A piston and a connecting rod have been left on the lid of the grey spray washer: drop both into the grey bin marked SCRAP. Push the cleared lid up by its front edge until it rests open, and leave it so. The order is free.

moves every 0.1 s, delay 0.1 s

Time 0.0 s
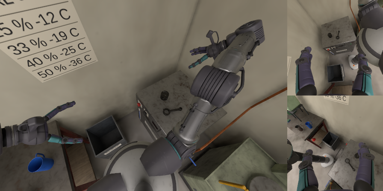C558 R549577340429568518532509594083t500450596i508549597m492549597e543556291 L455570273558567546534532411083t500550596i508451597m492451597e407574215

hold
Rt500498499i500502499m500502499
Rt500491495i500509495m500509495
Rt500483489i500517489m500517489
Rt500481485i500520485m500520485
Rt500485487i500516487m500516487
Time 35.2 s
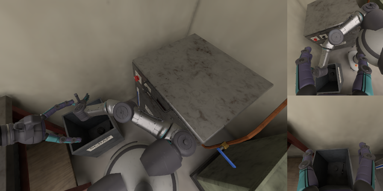C558 R406643331447548570582507557083t500450596i508550596m492550597e482608296 L455569273558567546534531411083t500550596i508451597m492451597e408574215

R501478500e500478500 L500478499e500478499
R500477500e500478500 L501477500e501478500
R500478499e500479499 L501478500e501479501
R500481500e500481499 L500481500e499481500
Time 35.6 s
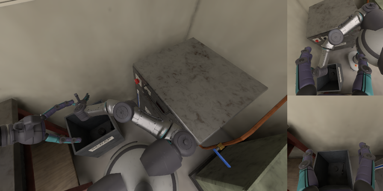C558 R406643331447548570582507557083t500450596i508550596m492550597e482608297 L455568273558567546534531411083t500550596i508451597m492451597e408574215

R500480500e500480500 L500480500e499480500
R500479500e500479500 L500479500e500479499
R501479500e500479500 L501480500e500479499
R500478500e500479500 L501479500e500479500
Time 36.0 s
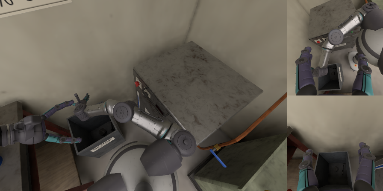C558 R406643331447548570582507557083t500450596i508550596m492550597e482608296 L455569273558567546534531411083t500550596i508451597m492451597e407574215

R500478500e500479500 L500478500e500479500
R500480499e500480500 L500479500e500480500
R501480500e500481500 L500480500e500481500
R500480500e500481500 L500481500e500481500
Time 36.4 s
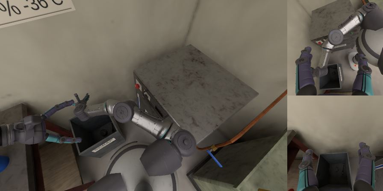C558 R406643331447548570582507557083t500450596i508550596m492550597e482608296 L455569273558567546534532411083t500550596i508451597m492451597e408574215

R500479500e500480500 L500480500e500480500
R500480500e500480499 L501480499e500480500
R501480500e500480500 L501479499e500480500
R500481500e500481500 L500480500e499480500
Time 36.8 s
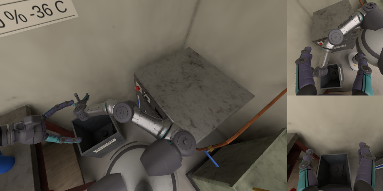C558 R406643331447548570582507557083t500450596i508550596m492550597e482608296 L455569273558567546534531411083t500550596i508451597m492451597e408574215

R500479500e500479500 L500479500e499479500
R500478499e500478500 L500478500e500478500
R501478499e500478500 L500478500e500478500
R501477500e500478500 L501477500e501478500
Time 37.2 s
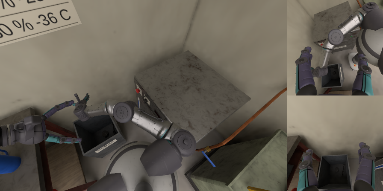C558 R406643331447548570582507557083t500450596i508550596m492550597e482608296 L455569273558567546534531411083t500550596i508451597m492451597e407575215

R500478500e500479500 L501479500e500479500
R500478500e500479499 L500479500e500479500
R500479500e500479499 L500479500e500479500
R500481500e500481499 L500481499e499480499
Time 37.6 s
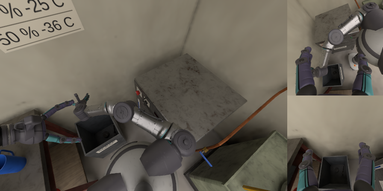C558 R406643331447548570582507557083t500450596i508550596m492550597e482608296 L455569273558567546534531411083t500550596i508451597m492451597e407574215

R501485500e499484499 L501485499e498482498
R500489500e499488499 L501489500e498486499
R500493500 L500493500e499492500
L500496500
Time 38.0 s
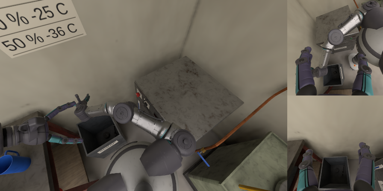C558 R406645331447548570582507557083t500450596i508550596m492550597e482609296 L455571273558567546534532411083t500550596i508451597m492451597e407575215

R501498500
hold
hold
hold
R508505499499504499500t500503500i500497500m500497500
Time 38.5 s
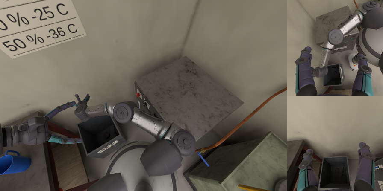C558 R406645331447548570582507557083t500450596i508550596m492550597e482608296 L455571273558567546534532411083t500550596i508451597m492451597e407574215

R517512498498508497500t500506500i500493500m500493500
R527519497497512496500t500509499i500490500m500491499
R535524497497514495500t500510499i500490500m500490499
R539527495497516495500t500510500i500490500m500490500
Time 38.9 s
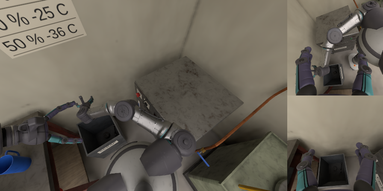C558 R413650330456551574587506548075t500456596i508542597m492542597e483607299 L455571273558567546534532411083t500550596i508451597m492451597e407574215

R541528494497517496500t500508500i500489500m500490500
R542529493498518496500t500506500i500489500m500489500
R543529493499517496500t500505500i500488500m500489500
R543529493500516497500t500505500i500495500m500495500
